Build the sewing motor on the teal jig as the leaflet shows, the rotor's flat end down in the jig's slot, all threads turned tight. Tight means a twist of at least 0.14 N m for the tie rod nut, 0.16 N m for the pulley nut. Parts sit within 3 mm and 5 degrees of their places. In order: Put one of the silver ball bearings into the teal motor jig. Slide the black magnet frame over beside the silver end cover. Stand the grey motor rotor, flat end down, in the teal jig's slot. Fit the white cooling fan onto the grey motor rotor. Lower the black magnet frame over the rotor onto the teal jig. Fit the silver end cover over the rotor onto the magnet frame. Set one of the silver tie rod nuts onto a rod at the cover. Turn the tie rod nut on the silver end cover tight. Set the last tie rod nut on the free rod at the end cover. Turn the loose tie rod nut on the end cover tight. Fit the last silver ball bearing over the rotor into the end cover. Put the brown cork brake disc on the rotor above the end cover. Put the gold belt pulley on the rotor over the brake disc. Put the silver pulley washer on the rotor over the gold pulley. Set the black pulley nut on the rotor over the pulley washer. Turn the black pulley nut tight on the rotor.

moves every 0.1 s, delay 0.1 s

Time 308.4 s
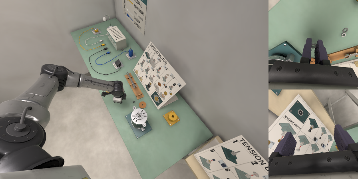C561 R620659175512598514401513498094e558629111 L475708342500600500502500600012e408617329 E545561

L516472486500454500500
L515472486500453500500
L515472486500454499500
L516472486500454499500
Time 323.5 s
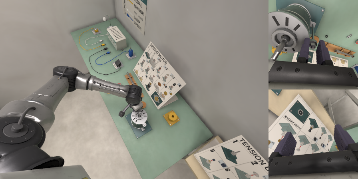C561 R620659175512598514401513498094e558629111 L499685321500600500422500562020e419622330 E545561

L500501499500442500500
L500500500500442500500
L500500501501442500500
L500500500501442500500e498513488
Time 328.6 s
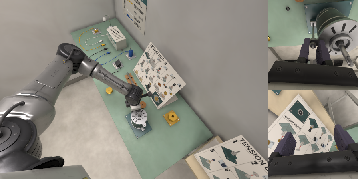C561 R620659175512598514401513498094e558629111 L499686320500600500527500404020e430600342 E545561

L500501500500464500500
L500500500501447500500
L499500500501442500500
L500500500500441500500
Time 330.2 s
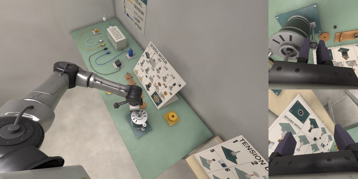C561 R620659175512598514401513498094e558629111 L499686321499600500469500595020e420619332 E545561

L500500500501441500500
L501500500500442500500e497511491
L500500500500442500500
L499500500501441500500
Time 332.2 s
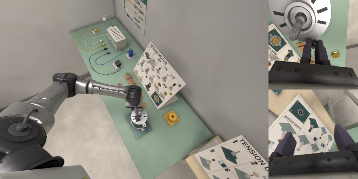C561 R620659175512598514401513498094e558629111 L499686321500600500402500521012e419624328 E545561

L498500499500560501500
L498500499500559501500
L498500499500559501500e505485511
L497500499500560501500
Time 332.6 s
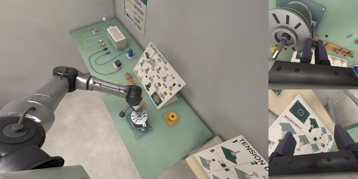C561 R620659175512598514401513498094e558629111 L499686321501600500453500588012e420619332 E545561

L497500499500560501500
L497500500500560501500
L497500500500560502500
L497500500500560502500
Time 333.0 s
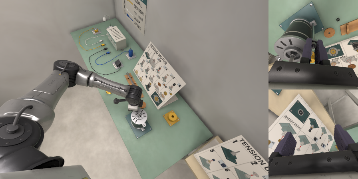C561 R620659175512598514401513498094e558629111 L499686320501600500538500592012e422614335 E545561

L497500500500560501500e507486508
L498500501500559500500
L498500501500559501500
L498500501500560501500
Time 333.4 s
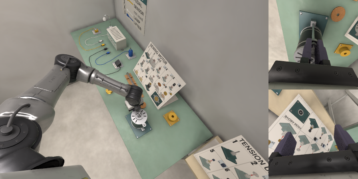C561 R620659175512598514401513498094e558629111 L499686320500600500595500530012e425609338 E545561

L498500501500560500500
L499500501500560500500
L499500501500560500500
L499500501500559500500e509485507
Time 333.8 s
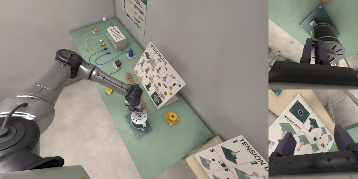C561 R620659175512598514401513498094e558629111 L499686320500600500583500445012e428604341 E545561

L500500501500559500500
L500500500500546501500
L500500500500523500500
hold
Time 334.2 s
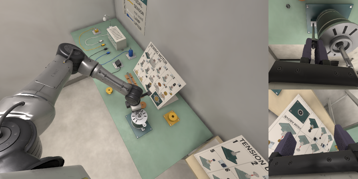C561 R620659175512598514401513498094e558629111 L498686320499600500525500403012e431600343 E545561

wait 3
L500501500
hold
hold
L500501500500500500510
L500501500500500500508
hold
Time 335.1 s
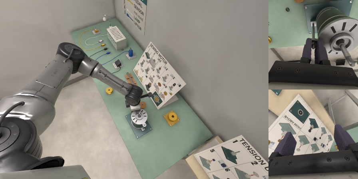C561 R620659175512598514401513498094e558629111 L498686320500600500523500403012e431600343 E545561

hold
hold
hold
L500500500500487500500
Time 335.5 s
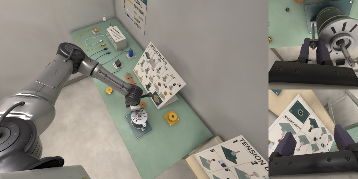C561 R620659175512598514401513498094e558629111 L498686320500600500523500403020e431600343 E545561

L500500500500465500500
L499500500501450500500
L500500500501445500500
L500500500500444500500
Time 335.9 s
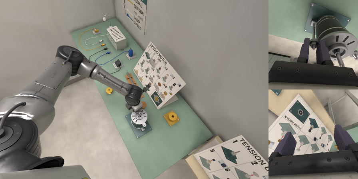C561 R620659175512598514401513498094e558629111 L498686320500600500577500436020e428604341 E545561

L500500500500443500500
L500500500500444500500
L500500500500444500500
L500500500501443500500e495509495
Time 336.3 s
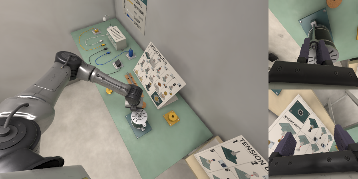C561 R620659175512598514401513498094e558629111 L498686320500600500599500515020e425609338 E545561

L500500500501444500500
L501500500500444500500
L500501500500444500500
L500500500501444500500
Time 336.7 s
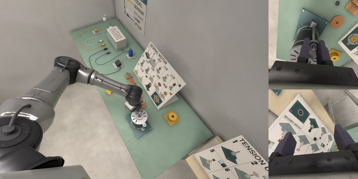C561 R620659175512598514401513498094e558629111 L498686320499600500555501584020e423614336 E545561

L500500500501444500500e495509494
L500500500500444499500
L500500500500444500500
L499500500500444500500
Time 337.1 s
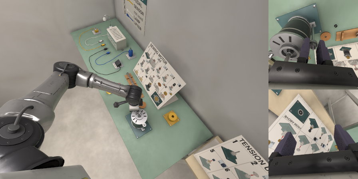C561 R620659175512598514401513498094e558629111 L498686320499600500475500597020e421618332 E545561

L500500500501443500500
L500500500501443500500e496511492
L500500500500444500500
L500500500500457499480
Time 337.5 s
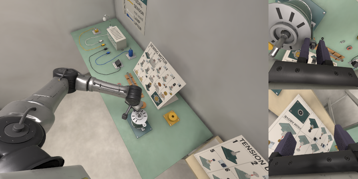C561 R620659175512598514401513498094e558629111 L498686321499600500411500546020e419623329 E545561

L500501500500479500500
hold
hold
hold
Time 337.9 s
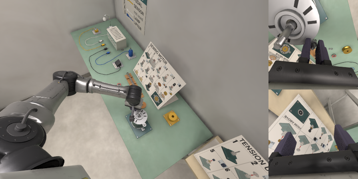C561 R620659175512598514401513498094e558629111 L499686320500600500404500529013e419625327 E545561

L498500500
L498500500500512500500
L498500500500533500500
L498500500500548500500
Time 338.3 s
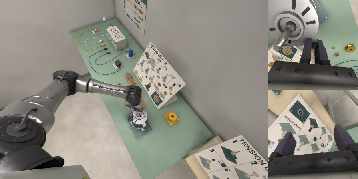C561 R620659175512598514401513498094e558629111 L499686320500600500412500548012e419623328 E545561

L498500500500553501500e504486511
L498500500500554501500
L498500500500554501500
L498500500500554500500
